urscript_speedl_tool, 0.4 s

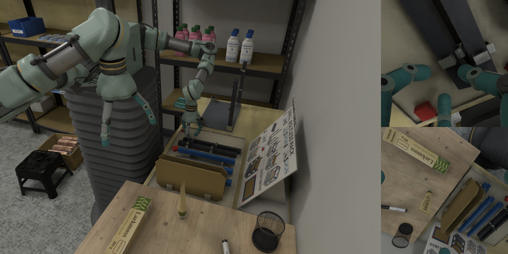R -175 363 539, 0 100 0, 26 0 97, 142, tips 0 -82 147, 71 41 147, -71 41 147. L 19 734 1003, 0 100 0, -31 0 -95, 38, tips 0 27 147, 23 -13 147, -23 -14 147. Base. Camera 781, 2 57 82, 100 -3 0

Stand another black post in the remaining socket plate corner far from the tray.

speedl(in_tool([0.000, 0.000, 0.000, 0.00, 0.00, 0.00]), a=5) # right
rq_move(0) # right
set_thumb([0.000, 0.000, 0.000]) # right
set_index([0.000, 0.000, 0.000]) # right
set_middle([0.000, 0.000, 0.000]) # right
speedl(in_tool([0.000, 0.018, 0.007, 0.00, 0.00, 0.00]), a=5) # left
rq_move(187) # left
set_thumb([0.000, 0.000, 0.000]) # left
set_index([0.000, 0.000, 0.000]) # left
set_middle([0.000, 0.000, 0.000]) # left
set_base([0.000, 0.000, 0.000])
